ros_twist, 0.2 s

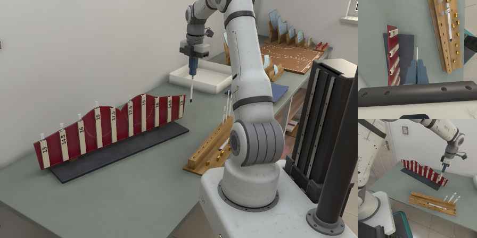R 45 -595 292, 0 0 -100, -58 81 0, 1. Base. Camera 461 682 768, -25 -85 -46, -97 26 4

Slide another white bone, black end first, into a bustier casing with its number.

twist: {linear: {x: 0.161, y: -0.116, z: 0.061}, angular: {x: 0.01, y: 0.01, z: -0.33}}
gripper: {position: 0.000}
cmd_vel: {linear: {x: 0.000, y: 0.000}, angular: {z: 0.00}}
